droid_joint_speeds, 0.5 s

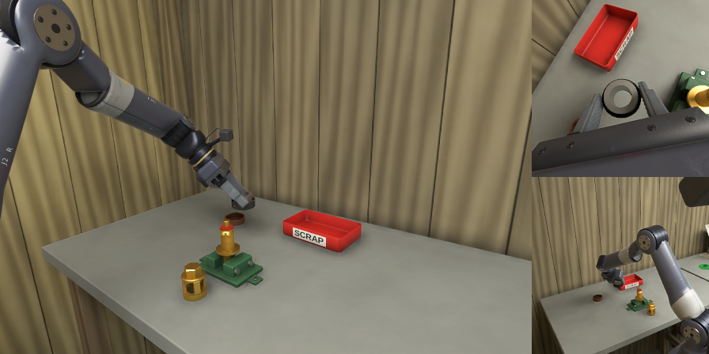R joints 0 41 74 -46 57 -90, 622 -136 116, 24 -60 -76, -92 -39 2, 56. Torso joints 446. Base. Camera -58 -477 374, 89 37 -27, 37 -93 -3

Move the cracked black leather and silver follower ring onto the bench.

[0.02, 0.18, 0.12, -0.18, -0.35, 0.10, 0.55, 0.000, 0.000, 0.000, 0.000]
